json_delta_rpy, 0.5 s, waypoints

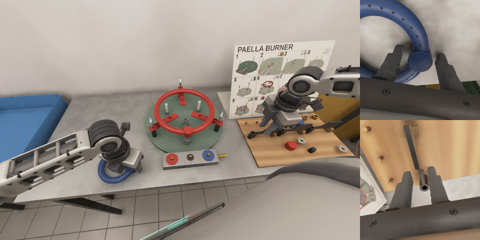R 263 -438 922, 0 0 -100, -96 28 0, 24. L 328 69 864, 0 0 -100, -59 -81 0, 51. Base. Head -22 52. Camera 110 -28 1341, 58 -23 -78, -37 -93 0

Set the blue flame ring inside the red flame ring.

{"left": {"position": {"x": 0.6, "y": -1.3, "z": 8.9}, "rotation": {"roll": 0.0, "pitch": 0.0, "yaw": -0.5}, "grip": 0.12}}
